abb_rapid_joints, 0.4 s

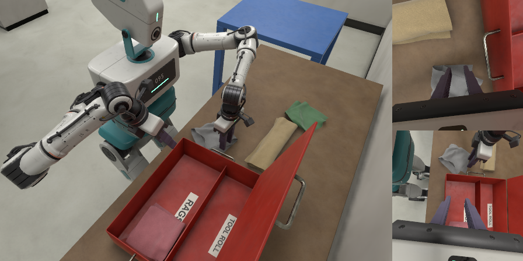R joints 124 69 -81 120 126 -92 -27, 344 -202 239, 18 38 -91, 98 -6 17, 39. L joints 108 17 -102 93 107 -83 -110, 441 33 52, 0 0 -100, -6 -100 0, 34. Torso joints 287. Base. Camera 715 -578 904, -37 53 -76, 82 57 1
T_ROB_R: MoveAbsJ [123.8,68.5,-80.8,120.2,125.9,-92.1,-26.9], vmax, fine, tool0;
T_ROB_R: g_MoveTo 39.3;
T_ROB_L: MoveAbsJ [108.0,17.0,-101.6,93.5,106.8,-83.2,-109.7], vmax, fine, tool0;
T_ROB_L: g_MoveTo 34.1;
Set_torso [287.1];
Set_base [0.0,0.0,0.0];

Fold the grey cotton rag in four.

T_ROB_L: MoveAbsJ [105.1,15.3,-102.7,93.5,104.2,-80.8,-108.0], vmax, fine, tool0;
T_ROB_L: g_MoveTo 52.3;
